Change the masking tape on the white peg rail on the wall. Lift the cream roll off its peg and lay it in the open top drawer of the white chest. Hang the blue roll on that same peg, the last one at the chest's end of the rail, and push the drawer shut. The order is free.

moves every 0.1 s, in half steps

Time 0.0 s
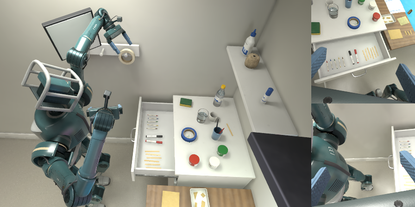C549 R449680400481560577598505520110e435704314 L461681512559571461451494413110e407663465

hold
R500506500 L500506500
R500520500e500520500 L500520500e500518500
R500536500e500536500 L500536500e500536500
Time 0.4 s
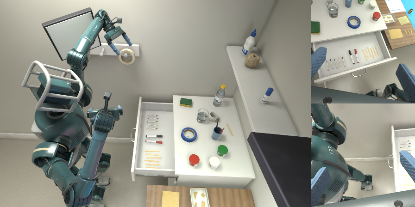C549 R449684400481561577598505520110e435706314 L461685512559571461451494413110e407664464

R501542498e500542500 L500542500e500544500
R500536500e500538503 L500536500e499542502
R500526500e500528503 L500524500e499530502
hold
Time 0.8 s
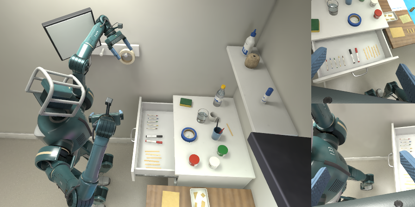C549 R449690400481560577598505520110e435714314 L461691512559571461451494413110e406673465

L500502500
hold
hold
L495496509509498505460
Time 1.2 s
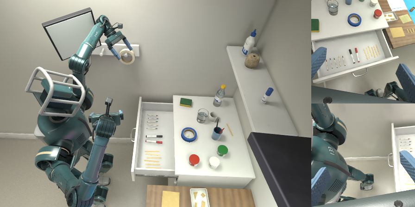C549 R449690400481560577598505520110e435714314 L461691512559571462451494413110e406673465

L489488522519496511460
L479478540534494521460
L471468556549490529460
R500500500 L466456568563488540460
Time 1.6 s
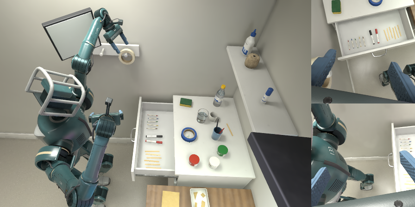C549 R449690400481561577598505520110e435714314 L456685522546588489455513411078e409673465

L462448573571486550462
L465446562571482555500
L471444549569480558500
L481444534565478563500
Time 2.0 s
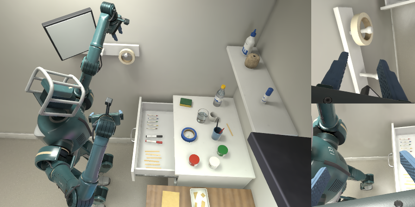C549 R449690400481560577598505520110e435714314 L449673534505591542455539420044e419677467

L492444525561476565500
L504446517559474566500
L515448510558472568500
L527450502558472568500
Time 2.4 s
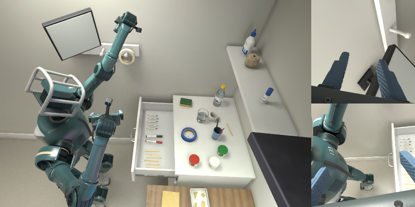C549 R449690400481561577598505520110e435714314 L450662538456554571448549430044e435687467

L537452500558474568500
L544454498558474568500
L548456499561476567500
L548460499558478568500
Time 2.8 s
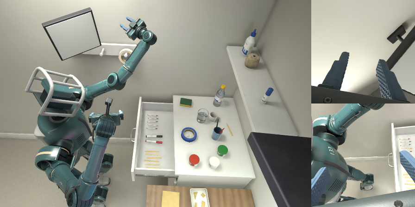C549 R449690400481561577598505520110e435714314 L460652537430491571435548442044e450704467

L547462498555480571500e550594490
L539466497553482574500
L534470494547484577500
L526480488538482582500
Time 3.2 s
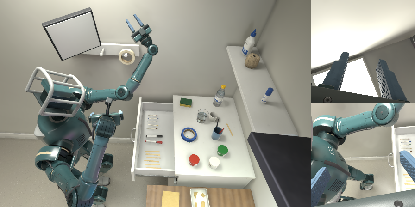C549 R449690400481561577598505520110e435714314 L469645536445431547420528447044e460726465

L519490484528478584500
L511504481518472584500
L506520481508468580500
L501530483498470564500e492628556
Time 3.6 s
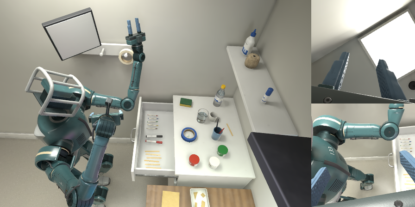C549 R449690400481561577598505520110e435714314 L471647531490405530428486432044e463754470

L498532487491474548500e483604569
L494532492490476539500
L491536495490474536500e446592659
L492560494482464545500e434576636
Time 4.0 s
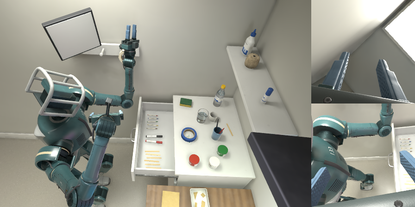C549 R449690400481561577598505520110e435714314 L470655530512408538451461422044e456776494

L492586488475452557500e439562584
L486608486471444562500e453558531
L477622493469438558500e468558486
L473632498469434552500e471562457
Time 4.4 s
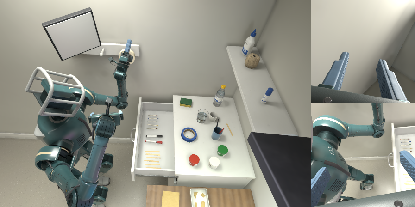C549 R449690400481561577598505520110e435714314 L466679527527428564509435424044e445790504

L470636498469432549500e466566447
L469636497472430545500
L467634498478428542500
L464632506480424536500
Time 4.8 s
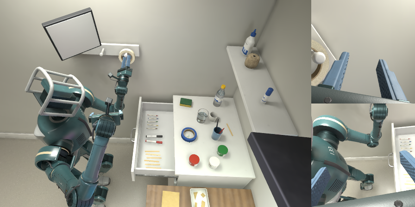C549 R449690400481561577598505520110e435714314 L459709526508449586565437457044e434805493

L456626515485420530500e431552491
L451602529489428517500e443536509
L448574545490442505500e462518517
L459546542493462499500e478506513
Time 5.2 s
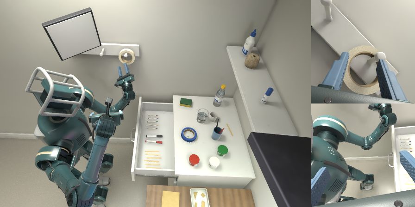C549 R449690400481561577598505520110e435714314 L448729534471455584583444498044e422814494

L475526529494478498500e489502509
L488510514497490497500
L498504506498496499500
L502500501
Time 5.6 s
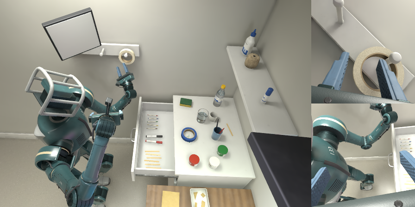C549 R449690400481560577598505520110e435714314 L446731536464457583582443505044e420814496

hold
hold
L500500500
L500500506
L500504518
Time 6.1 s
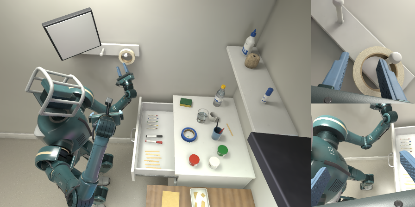C549 R449690400481560577598505520110e435714314 L446731537464457583582443506044e420814496

L500506537
L500508555500502500500
L501508561
L500504550
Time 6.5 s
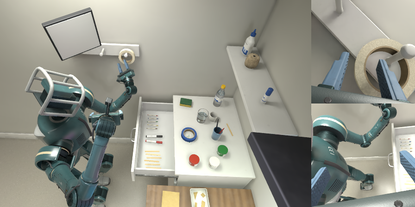C549 R449690400481560577598505520110e435714314 L446733549465457583582443505044e418814500

L497498537
L497496529
L496498520500500500460
L498500509500500500460
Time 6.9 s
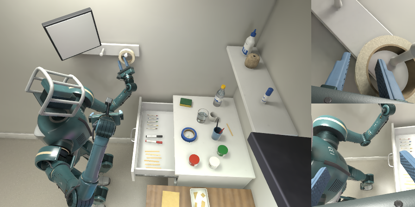C549 R449690400481560577598505520110e435714314 L445732554465457583582442505036e417813503

L500500503500500500460
hold
hold
hold
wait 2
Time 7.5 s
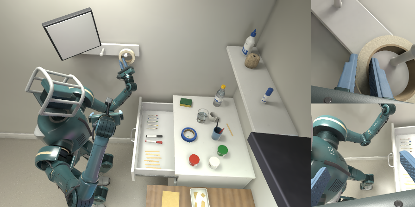C549 R449690400481560577598505520110e435714314 L445732554465457583582442505020e417813503

L500488500
L500476497
L499472476e520490501
L499476452e519494490
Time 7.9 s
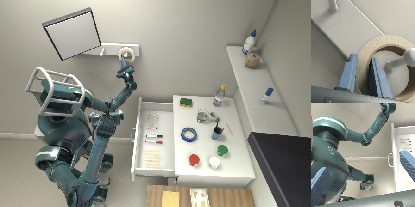C549 R449690400481561577598505520110e435714314 L445728552465457583582443505020e420812503

L498482435e518500476
L498492428500500500500e514504468
L515512436495506506500e507510461
L534534450491512511500e494516458
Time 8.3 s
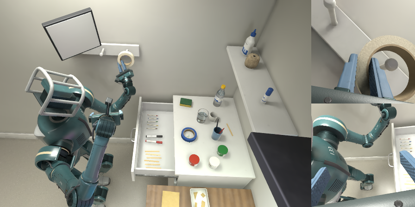C549 R449690400481561577598505520110e435714314 L446727538468458585583444504020e423812497

L553556469486518517500e481520458
L563570485482522521500e474522462
L567578492479524522500e472520465
L570578491479526522500
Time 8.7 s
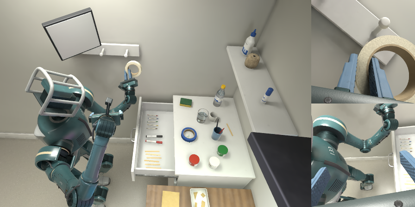C549 R449690400481561577598505520110e435714314 L459742533487466593590457497020e418817488

L567576492479526522500
L565574492481524523500
L562570492481524523500
L557566491479526522500
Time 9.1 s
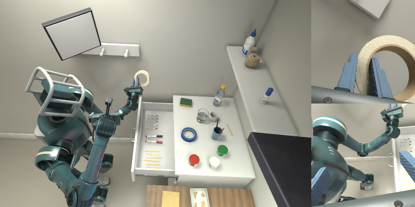C549 R449690400481561577598505520110e435714314 L472756531507478597594470487019e413819482

L555564491479526522500
L552560492481524523500
L550558490481524523500
L547556490479524522500e498502493
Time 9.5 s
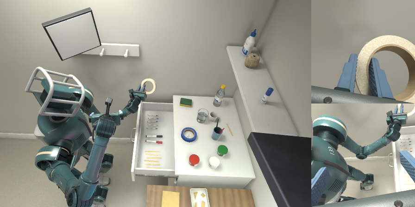C549 R449690400481561577598505520110e435714314 L485772529530499596594484471019e411820477

L545554491479524522500
L542552491481524523500
L540550490481526523500
L540550490479526522500
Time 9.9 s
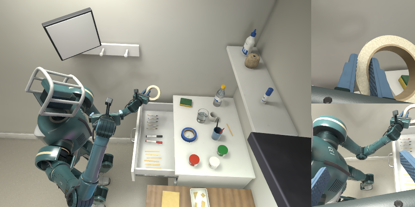C549 R449690400481560577598505520110e435714314 L494784526545519587589495455019e412820476

L537548490479524522500
L536546489479524522500
L535546490479524522500
L533546489481524523500
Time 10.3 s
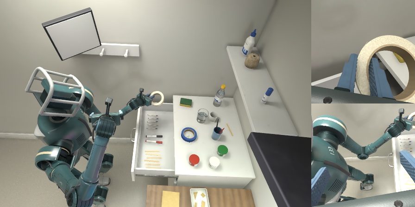C549 R449690400481560577598505520110e435714314 L502794524555540573580500439020e414819477

L533546489481524523500
L534546487479524522500e521490528
L534550487479524522500e516490553
L534558487479524522500e511488567
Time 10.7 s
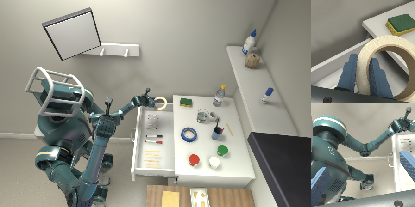C549 R449690400481560577598505520110e435714314 L510804521559560555567503426019e419817483

L534574487480524520500e503488574
L534590487482522519500e497486568
L532604490486518517500e492492543
L526610494490512512500e491500513
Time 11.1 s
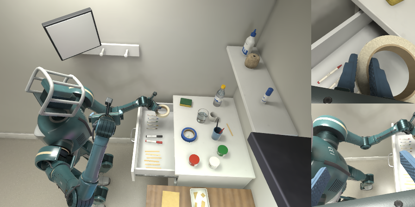C549 R449690400481561577598505520110e435714314 L517823518556574537554501416019e419814496

L521606494493508505500e488508495
L514594496497504500500e488508490
L510570498e492506491
L504544498e495504493
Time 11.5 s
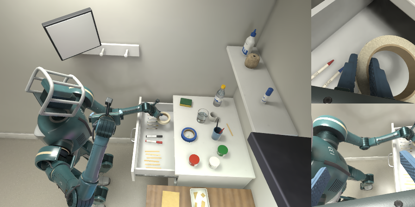C549 R449690400481561577598505520110e435714314 L520843518555577533551500414020e417816495

L501520498
hold
hold
hold
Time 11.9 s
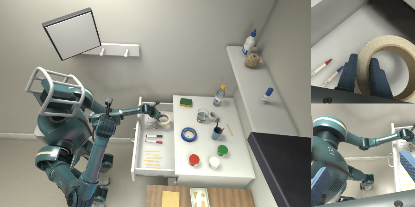C549 R449690400481561577598505520110e435714314 L520846518555576533551500414020e416816495

L510508498
L521522497
L538540493
L550554490
